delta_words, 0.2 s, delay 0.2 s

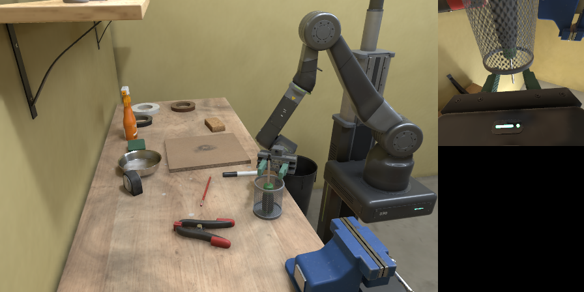R 134 440 740, -33 -15 -93, 94 0 -34, 45. Camera 568, 0 44 90, 100 1 0

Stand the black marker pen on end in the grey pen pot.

R right 11 up 4 away 30 tipaway 0 close 1
